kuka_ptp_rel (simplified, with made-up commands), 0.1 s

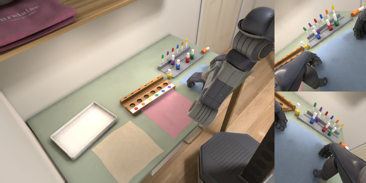R joints 84 29 -133 107 -6 -59 56, 373 -81 18, -1 9 -100, 99 11 0, 51, tips 15 14 124, 21 80 125, 4 81 126, -12 81 122, -28 83 109. L joints 82 36 -140 111 -13 -67 79, 351 112 18, 1 -9 -100, -99 -11 0, 52, tips 15 -14 124, 21 -80 125, 4 -81 126, -12 -81 122, -28 -83 109. Torso joints 617. Base. Camera -220 864 895, 62 -36 -70, -57 -82 -8

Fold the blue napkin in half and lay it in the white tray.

R: GRIP(51.5)
L: GRIP(51.6)
